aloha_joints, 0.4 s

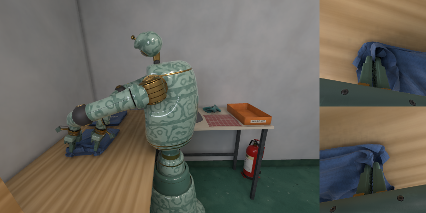R joints 81 -4 -109 80 78 -82 118, 460 86 833, 35 4 -94, -4 100 3, 4. L joints 81 14 -102 62 -134 70 43, 612 99 831, 31 2 -95, 6 -100 0, 4. Torso joints 345. Base. Camera -29 863 1357, 10 -95 -31, -100 -9 -4
[1.411, 0.237, -1.780, 1.090, -2.335, 1.228, 0.752, 0.04, 1.411, -0.073, -1.903, 1.404, 1.364, -1.428, 2.067, 0.04, 0.345, 0.000, 0.000, 0.000]

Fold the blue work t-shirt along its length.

[1.408, 0.210, -1.780, 1.066, -2.335, 1.233, 0.753, 0.00, 1.414, -0.043, -1.905, 1.434, 1.355, -1.423, 2.069, 0.00, 0.345, 0.000, 0.000, 0.000]
